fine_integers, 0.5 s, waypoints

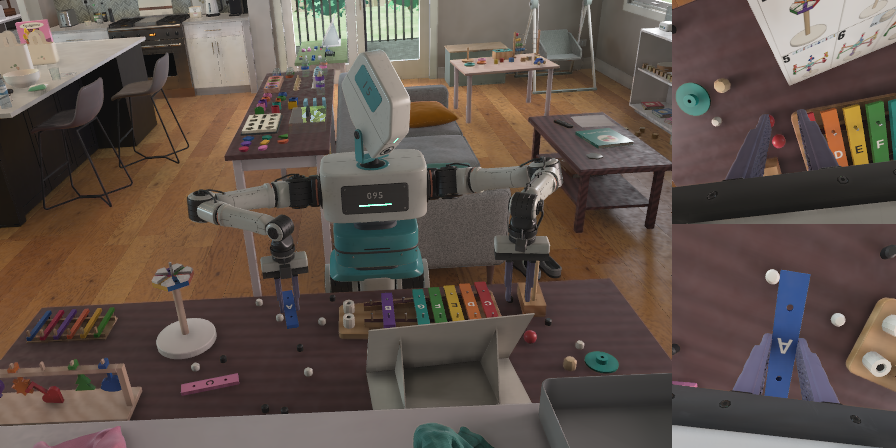R 353 -271 841, 0 0 -100, -18 98 0, 32. L 495 349 934, 0 0 -100, -16 -99 0, 37. Base. Camera 1806 -52 1830, -89 -4 -45, -1 100 -7
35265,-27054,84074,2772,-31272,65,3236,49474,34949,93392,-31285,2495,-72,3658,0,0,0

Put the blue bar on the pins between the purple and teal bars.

33538,-7774,86316,1269,-31384,-36,0,49467,34956,93393,-31294,2496,-72,3658,-23,2,1
